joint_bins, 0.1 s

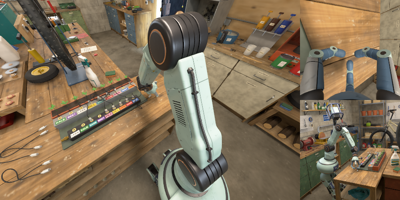R joints 8 23 119 103 -29 5, 467 -195 931, 27 -53 -80, -60 -75 29, 25, tips 0 -21 132, 17 11 132, -18 10 133. Torso joints 267. Base. Camera 35 165 1510, 50 -37 -78, -60 -80 0

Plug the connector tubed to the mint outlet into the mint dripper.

128 128 128 128 128 128 46 128 128 128 128 128 128 128 128 128 128 128 128 128
